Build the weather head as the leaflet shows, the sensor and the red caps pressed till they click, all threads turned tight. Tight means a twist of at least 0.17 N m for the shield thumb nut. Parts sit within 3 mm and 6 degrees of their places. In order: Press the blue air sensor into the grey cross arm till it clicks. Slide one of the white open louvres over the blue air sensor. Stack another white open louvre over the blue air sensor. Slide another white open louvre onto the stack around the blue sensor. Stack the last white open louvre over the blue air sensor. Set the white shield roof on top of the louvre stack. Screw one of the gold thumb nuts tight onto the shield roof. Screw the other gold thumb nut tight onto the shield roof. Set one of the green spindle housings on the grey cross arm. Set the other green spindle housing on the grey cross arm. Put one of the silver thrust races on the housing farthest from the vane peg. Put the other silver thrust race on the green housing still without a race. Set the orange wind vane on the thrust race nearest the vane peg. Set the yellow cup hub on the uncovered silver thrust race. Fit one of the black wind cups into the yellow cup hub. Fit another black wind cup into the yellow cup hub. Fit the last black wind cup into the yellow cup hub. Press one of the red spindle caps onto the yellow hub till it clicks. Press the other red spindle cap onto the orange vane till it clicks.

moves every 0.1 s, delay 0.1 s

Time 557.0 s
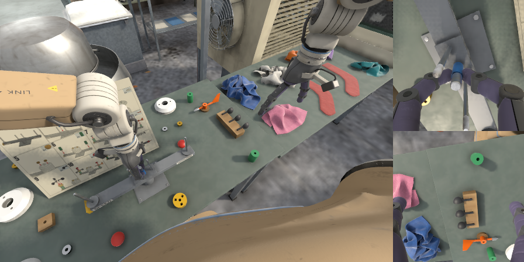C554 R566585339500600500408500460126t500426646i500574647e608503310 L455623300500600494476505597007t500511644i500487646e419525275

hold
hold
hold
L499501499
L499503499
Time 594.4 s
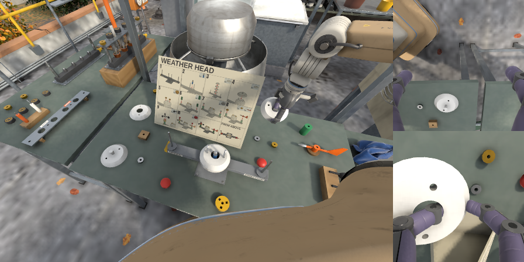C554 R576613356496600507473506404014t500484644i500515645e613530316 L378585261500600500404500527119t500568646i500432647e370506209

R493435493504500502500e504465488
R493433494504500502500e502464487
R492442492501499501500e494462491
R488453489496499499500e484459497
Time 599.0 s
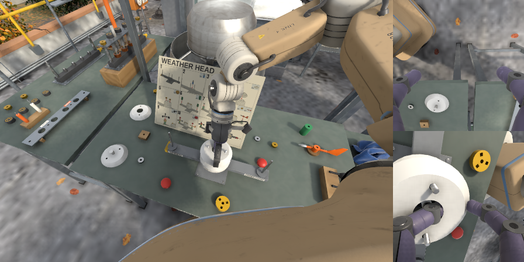C554 R516616307496593463492463408019t500481645i500517645e567521332 L366586265501600500404501528093t500556646i500446647e371506213

R502498501 L493498502t500494500i500512500
R501497503 Lt500493500i500512500
R501495504 Lt500492500i500512500
R502494504 Lt500492500i500512500
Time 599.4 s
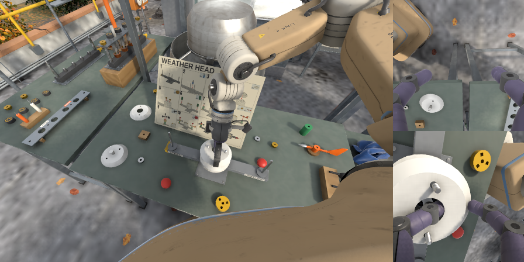C554 R516615308496593463491462408022t500480644i500519646e567521331 L362586266500600500404500528072t500549646i500460647e371506215

R503494505 Lt500492500i500505500
R502493506 Lt500490500i500505500
R502492507 Lt500488500
R502491506t500499501i500501500 Lt500499500i500504500
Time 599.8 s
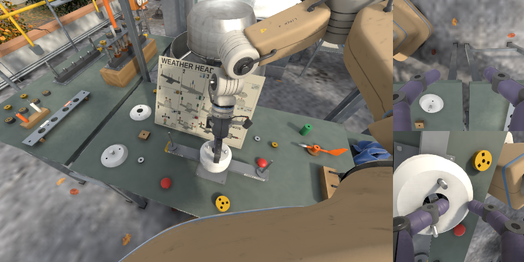C554 R516613310496593463491463408022t500480644i500519646e567520331 L362586266500600500404500528052t500539646i500469647e371506215

R502486505t500498501i500502500 Lt500497499i500509498
R503481505t500497501i500503501 Lt500498500i500502500
R510477506502500500500t500498501 Lt500493499i500505499
R519475509504499500500 Lt500496501i500496501
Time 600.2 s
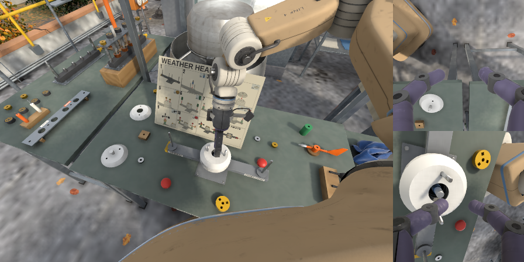C554 R517608313496593463491463408025t500479645i500520646e569516330 L362586266500600500404500528040t500533646i500476646e371506214

R535476516507499499500 Lt500498500
R547478523510500498500i500501500e536480486
R554480526511500498500e540482482 Li500498500
R556481527511500498500e541487480
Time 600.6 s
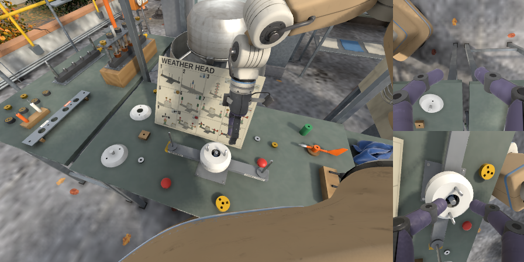C554 R530598321497596473492472404028t500477646i500522646e582508326 L362586266500600500404500528039t500529646i500473647e371506214

R557482528512500498500e540492479
R555482528512500498500e537495479
R548485524510500498500e530499481
R541487520509500498500e523501484
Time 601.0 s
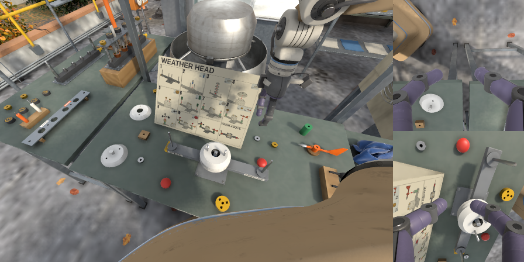C554 R553590334498599489491489401028t500477646i500522646e600504317 L362586267500600500404500528040t500529646i500472647e371506215

R531490515507500498500 L500499499
R522492510505500498500
R511496504503500498500
R504498501
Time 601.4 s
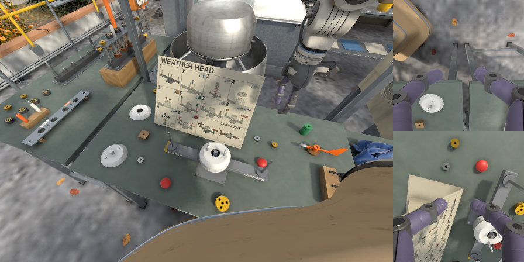C554 R566586341499600499491499400028t500477646i500522646e609505311 L362585267500600500404500528040t500529646i500472647e371506215

hold
hold
hold
hold
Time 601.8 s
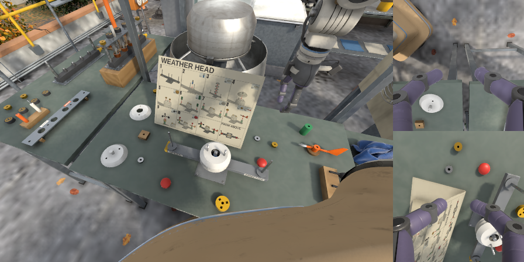C554 R567586342500600500491500400028t500477646i500522646e609505311 L362585267500600500404500528040t500529646i500472647e371506215

R500499498
hold
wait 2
B500500498
B500501490
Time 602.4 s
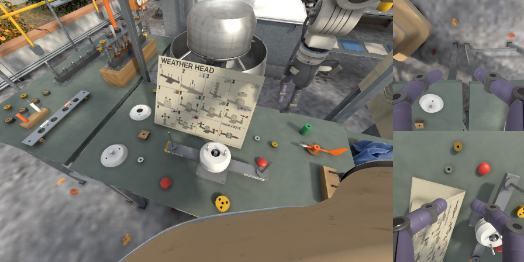C554 R567586342500600500491500400028t500477646i500522646e609505311 L362585267500600500404500528040t500529646i500472647e371506215

B500501480
B501501469
B501502460
B501503450
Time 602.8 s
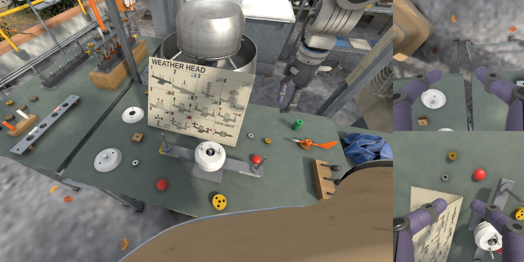C554 R567586342500600500491500400028t500477646i500522646e608505313 L362585267500600500404500528040t500529646i500472647e371506213

B501503442
B501503434
B501503428
B501504423
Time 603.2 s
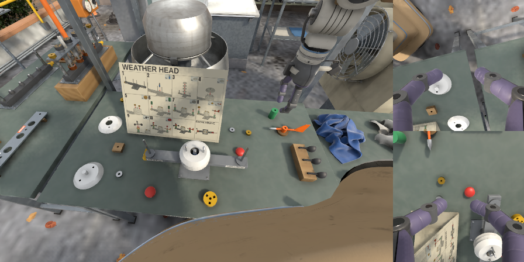C554 R567586342500600500491500400028t500477646i500522646e607505314 L362586267500600500404500528040t500529646i500472647e372506211

B501504421
B502504421
B502504419
B501504422
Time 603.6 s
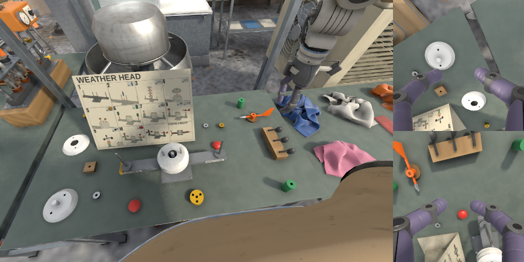C554 R567586342500600500491500400028t500477646i500522646e607505314 L362585267500600500404500528040t500529646i500472647e372506211

B501504424
B501504427
B501503433
B501503442
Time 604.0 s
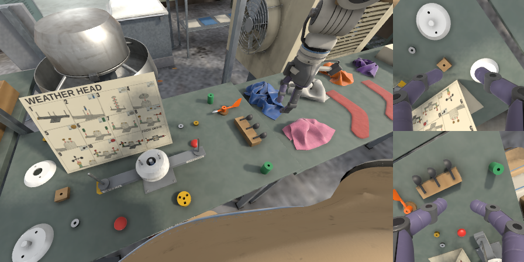C554 R567586342500600500491500400028t500477646i500522646e607505313 L362585267500600500404500528040t500529646i500472647e371506212

B501503450
B501502459
B501501470
B500501480
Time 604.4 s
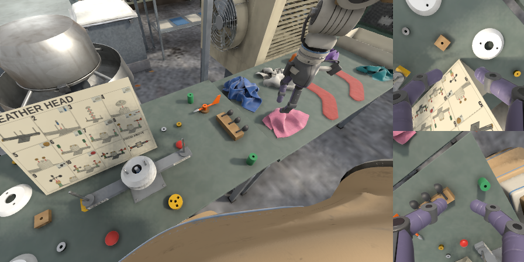C554 R567586342500600500491500400028t500477646i500522646e608505312 L362585267500600500404500528040t500529646i500472647e371506213

B500500490
hold
hold
L492517498500512500500
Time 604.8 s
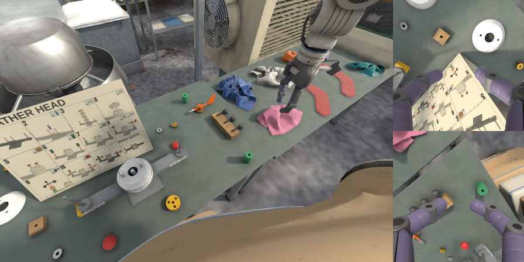C554 R567586342500600500491500400028t500477646i500522646e609505311 L362585267500600500404500528040t500529646i500472647e371506215

L483536498500526500500
L476549498500534500500
L473555497501538500500e491535509
L471558496501541500500e491543509
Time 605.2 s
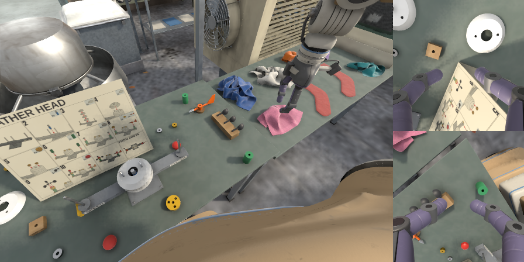C554 R567586342500600500491500400028t500477646i500522646e609505311 L354602266500600499421501562040t500529646i500472647e369512217

L471559496501541501500e495543513
L474552497501537501500e498538514
L479544497501532501500e500533515
L485532498501524501500e502527513
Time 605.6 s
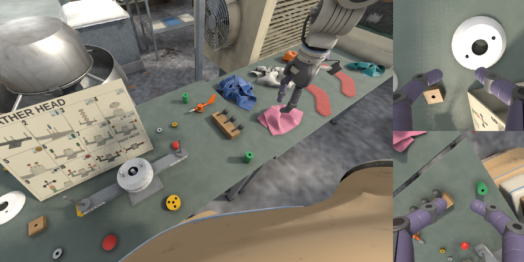C554 R567585342500600500491500400028t500477646i500522646e610505311 L343625265501600499467501594040t500529646i500472647e367529222

L490521498501516501500
L495511499501508501500
hold
hold
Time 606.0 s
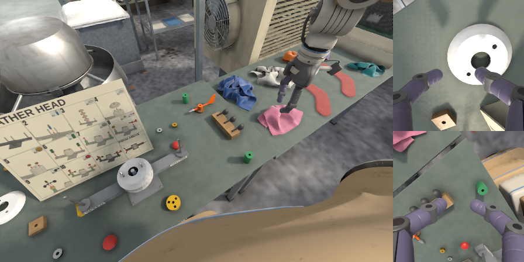C554 R567585342500600500491500400028t500477646i500522646e610505311 L339634264500600500486500599040t500529646i500472647e368537226

L501498499500500500500
hold
hold
L501509501
